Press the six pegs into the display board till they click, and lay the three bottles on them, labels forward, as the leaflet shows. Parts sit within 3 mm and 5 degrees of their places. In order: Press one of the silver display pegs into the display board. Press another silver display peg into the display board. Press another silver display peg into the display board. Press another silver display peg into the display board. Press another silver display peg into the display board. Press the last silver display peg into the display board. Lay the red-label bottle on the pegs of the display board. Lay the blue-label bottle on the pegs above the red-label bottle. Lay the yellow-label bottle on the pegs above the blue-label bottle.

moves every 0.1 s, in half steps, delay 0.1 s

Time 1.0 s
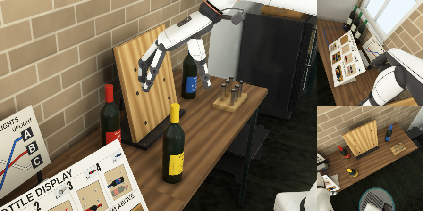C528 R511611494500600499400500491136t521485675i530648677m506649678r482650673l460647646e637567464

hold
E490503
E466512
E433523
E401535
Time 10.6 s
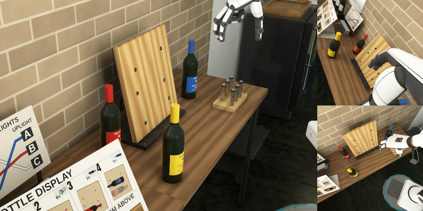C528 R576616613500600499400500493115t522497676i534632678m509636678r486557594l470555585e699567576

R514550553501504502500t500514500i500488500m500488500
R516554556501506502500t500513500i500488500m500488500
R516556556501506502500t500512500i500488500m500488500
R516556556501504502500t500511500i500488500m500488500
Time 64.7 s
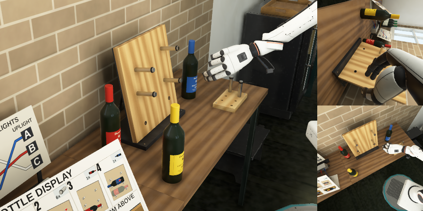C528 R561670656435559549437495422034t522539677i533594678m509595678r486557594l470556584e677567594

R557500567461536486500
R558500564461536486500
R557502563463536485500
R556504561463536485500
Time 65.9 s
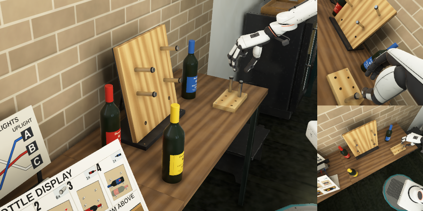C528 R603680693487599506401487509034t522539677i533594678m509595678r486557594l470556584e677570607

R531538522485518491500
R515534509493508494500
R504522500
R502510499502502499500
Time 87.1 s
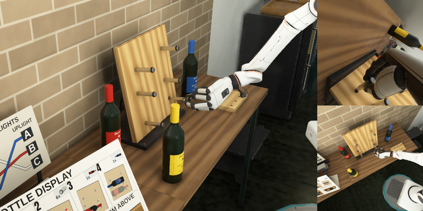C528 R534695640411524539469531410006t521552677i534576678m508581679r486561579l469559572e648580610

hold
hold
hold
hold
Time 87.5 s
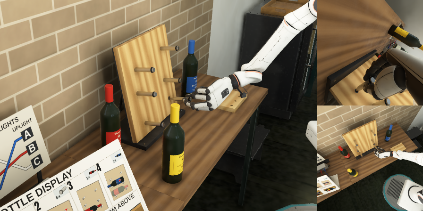C528 R534695640411524539469531410006t521551677i533577678m509581679r486561579l469559572e648580610

R503498501
hold
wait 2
R503498501503498501500
R503502507502494506500
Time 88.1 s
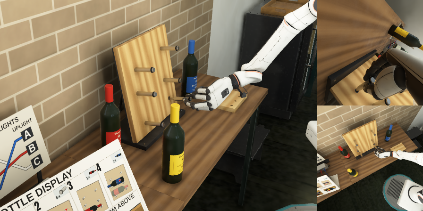C528 R535695640411524539469532410006t521551677i533577678m509581679r486561579l469559572e648580610

R502502510501492508500
R497502508502496506500t498515495
R492500501
R489498496
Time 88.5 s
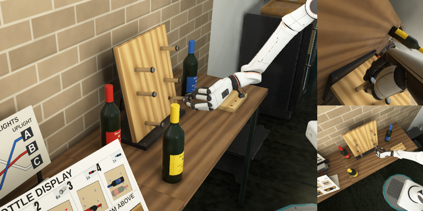C528 R534696641409520536471532410006t521551677i533576678m509581679r486561579l469559572e646582613

R490496498
R491498499
R492500501
R493500503t499516495m500489495
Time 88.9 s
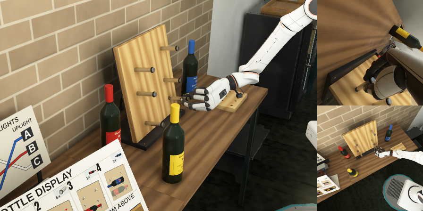C528 R531696641409520536471532410006t521551677i533576678m509581679r486561579l469559572e645583612

Rt499518495i499494498
Rt500519494i498493497m499487494
Rt500520493i498492497
Rt500520493
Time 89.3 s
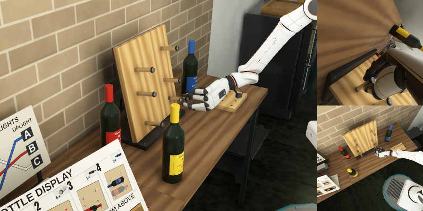C528 R531696641409520536471532410006t520552677i533576677m509581679r486561579l469559572e645583613

R497500503t501523492i498491497m499485493
R494502507t501525491i498490496m499484492
R493502509i498489496m500483492
R491502510t501525491
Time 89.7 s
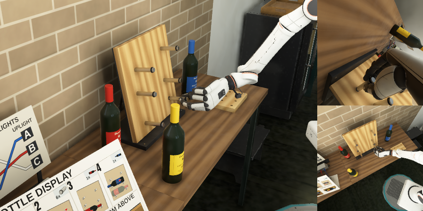C528 R530697642409520536471532410005t521552677i534575677m509581679r486561579l469559572e644584613

R489500511
R489500509
R485502511m498485492
R483502512
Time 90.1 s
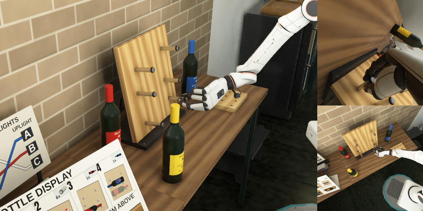C528 R529697643409520536471532410005t521552677i534575677m509581678r486561579l469559572e643585614

R485502511t501526491i497491496m498484492
hold
hold
R493498505t501518494i498493498m500488495
R497498503t500505499i500498500m500496499
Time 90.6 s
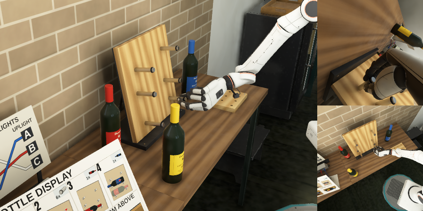C528 R529697644409520536471532410005t520553676i533575677m508582678r486561579l469559572e643585614

R500498500t500499500i500501500m500501500
R502498499t500499500
Rt500498499i500502499m500502499
R502498499t500498500i500502500m500502500
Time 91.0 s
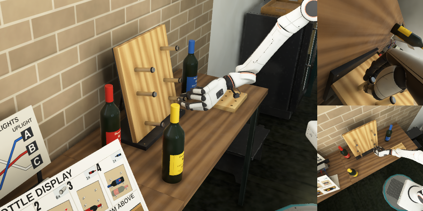C528 R529697644409520536471532410009t520550677i534577677m508584678r486561579l469559572e643585614

Rt500494500i500510501m500506500r500499502l500499502
Rt501489500i500517500m500512499r500496505l501498505
Rt501490500i499518500r500495507l502496506
Ri500509500m501505500r500498508l501498507
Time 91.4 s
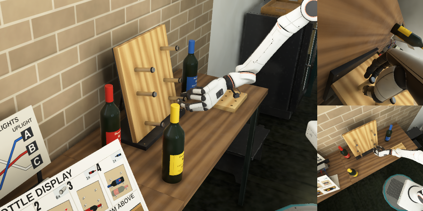C528 R529697643409520536471532410034t521540676i534595677m508596677r486557586l470556578e643585614

Rr500500506
R506498498t500497500i500501500m500501500r500500503l500500504
R523494488t500493500i500506500m500506500r500500503
R543488477498500501500i500506500r500500503l501500503
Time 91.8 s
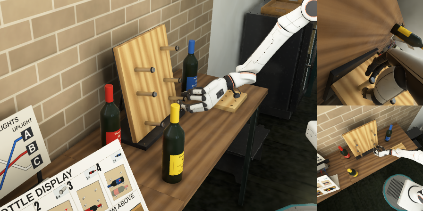C528 R532696642409520536471532410043t521535676i534599678m509599678r486557591l469556582e645584613

R555478466496502502500m500504500r500500503l501500502
R554470457491504504500r500500502
R532460454481510506500
R506450454472516510500r500500501
